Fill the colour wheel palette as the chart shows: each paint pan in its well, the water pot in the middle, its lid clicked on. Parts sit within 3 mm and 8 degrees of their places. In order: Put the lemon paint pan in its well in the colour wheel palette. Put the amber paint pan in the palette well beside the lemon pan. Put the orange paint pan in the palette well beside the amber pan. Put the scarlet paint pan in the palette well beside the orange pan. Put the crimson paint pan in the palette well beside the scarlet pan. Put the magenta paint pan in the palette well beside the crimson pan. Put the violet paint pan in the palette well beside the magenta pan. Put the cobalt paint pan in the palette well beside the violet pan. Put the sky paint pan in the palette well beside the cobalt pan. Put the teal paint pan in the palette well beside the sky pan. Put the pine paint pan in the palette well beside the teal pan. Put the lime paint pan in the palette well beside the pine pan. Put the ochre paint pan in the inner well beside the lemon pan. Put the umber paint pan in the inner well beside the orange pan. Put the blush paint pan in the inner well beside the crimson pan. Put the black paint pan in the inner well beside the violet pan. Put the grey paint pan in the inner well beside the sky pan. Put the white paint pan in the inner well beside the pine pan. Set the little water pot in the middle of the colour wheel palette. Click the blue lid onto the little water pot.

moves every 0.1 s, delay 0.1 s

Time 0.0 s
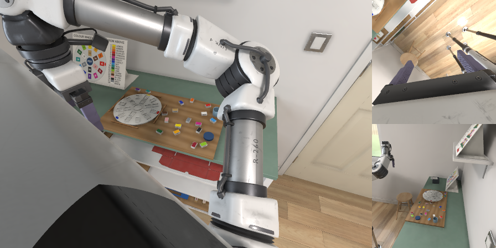C546 R442568322500600500575500434110e527543324 E541545

hold
B501502502
B505506508
B510513516
B515520524
B520526532
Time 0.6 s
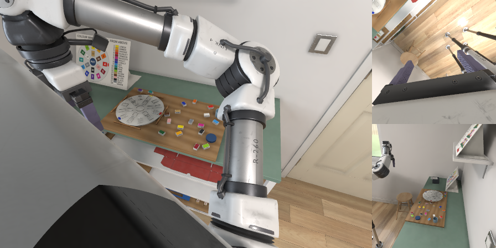C546 R442568322500600500575500434110e527543324 E541545

B524531539
B527536544
B530540549
B532543552
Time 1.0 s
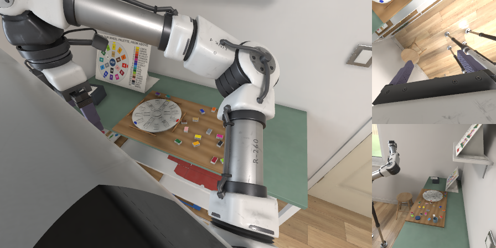C546 R442568322500600500575500434110e527543324 E541545

B533545555
B533546556
B533546556
B532545554
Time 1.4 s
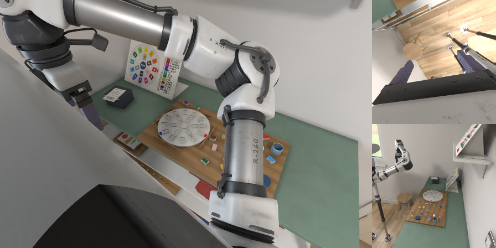C546 R442568322500600500575500434110e527543324 E541545

B531542551
B528538547
B525534542
B521529535
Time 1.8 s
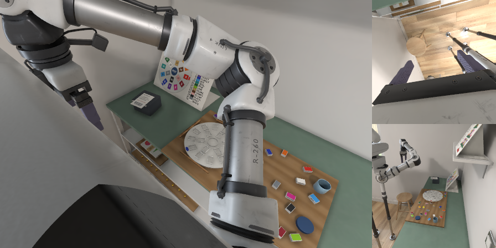C546 R442568322500600500575499434110e527543324 E541545

B518523528
B513516521
B508510513
hold
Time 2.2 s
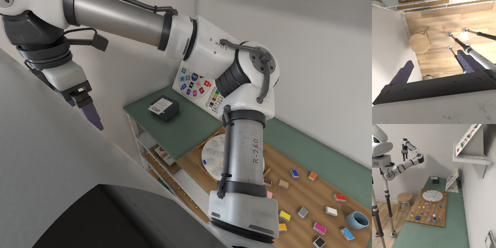C546 R443568322500600500575499434110e527543323 E541545

hold
hold
hold
hold
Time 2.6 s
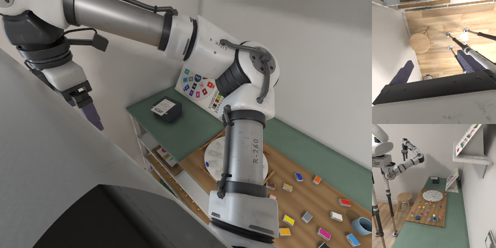C546 R442568322500600500575500434110e527543324 E541545

hold
hold
hold
E489502
E463506
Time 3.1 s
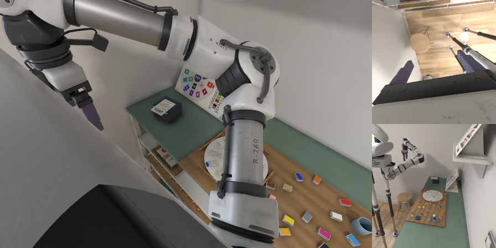C546 R442568322500600500575500434110e527543324 E541545

E429512
E396517
E374520
E367521
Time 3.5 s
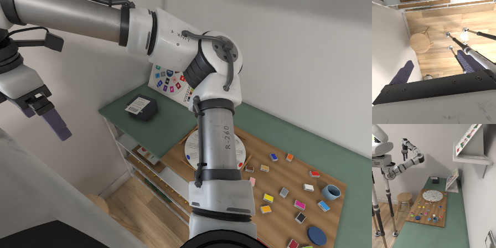C548 R424567308500600500587500451110e506542328 E528547

E378520
E405516
E442510
hold
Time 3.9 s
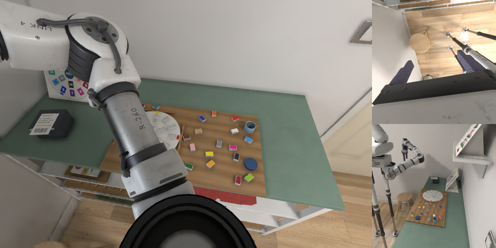C553 R395566262500600500600500501110e456541320 E499552

hold
hold
hold
hold
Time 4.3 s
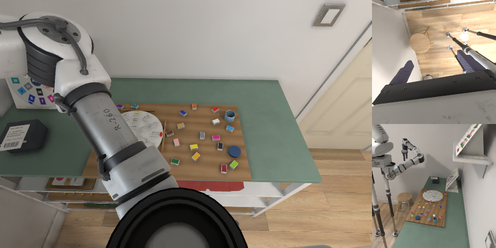C553 R393565252500600500599500511110e448540316 E493553

hold
R506500504500498500460
R513500510500495500460
R523500518500492500460e527497516
R532500524500490500460e537496520
R540500530500489500460e544501524
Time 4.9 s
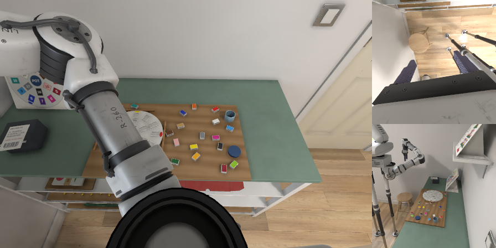C553 R397565255500600500599500517088e453541319 E493553

R544500533500489500460e552502524
R545500535500489499460e557503522
R546500535500489499474e562502518
R547500536500489499500e565502513
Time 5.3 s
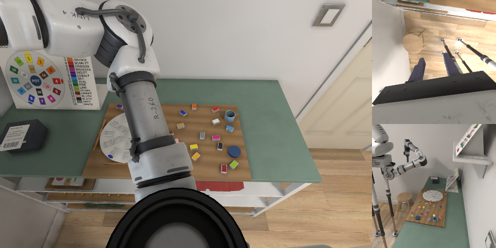C553 R414565268500600500595500532039e473541328 E493553

R546500537500489500500e572497506
R543500539500489499500e570501502
R539500542501489499500e567501496
R537500544500488499500e566501490
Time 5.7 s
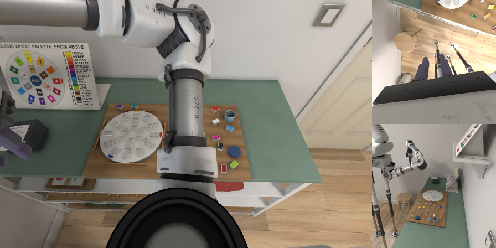C553 R433565283500600500589500546027e501541332 E493553

R537500545500489500500e567497483
R540500542500489500500e566497477
R543500539501489500500e563496471
R546500535501488499500e559498468
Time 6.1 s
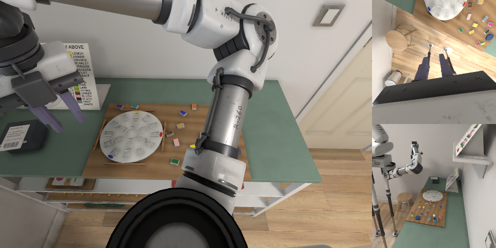C553 R448565301500600499580501559027e529542326 E493553

R548499531501488499500e554502467
R551500526500489500500e551503462
R552500524500489500500e549500456
R552500525501489499500e543496453
